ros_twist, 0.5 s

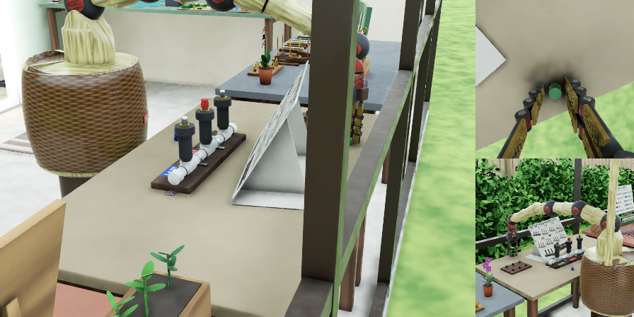R 857 -123 24, 0 0 -100, 65 76 0, 36. Base. Camera 667 -1770 633, -8 92 -38, 100 9 -1

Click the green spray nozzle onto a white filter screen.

twist: {linear: {x: 0.001, y: -0.001, z: 0.000}, angular: {x: 0.00, y: 0.00, z: 0.00}}
gripper: {position: 0.010}
cmd_vel: {linear: {x: 0.000, y: 0.000}, angular: {z: 0.000}}
